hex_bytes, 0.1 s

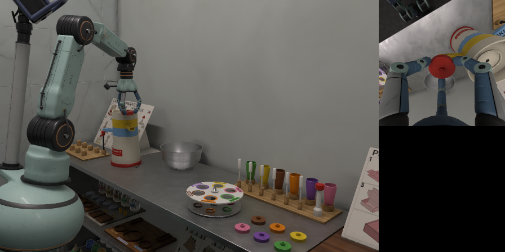R -281 279 1660, 1 100 -1, 20 0 98, 50, tips 0 -33 146, 29 17 146, -30 17 146. Base. Camera 567, 0 20 98, 100 -1 0

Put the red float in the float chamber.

8748E1768800800800BFD800800800800800800800800800800800800
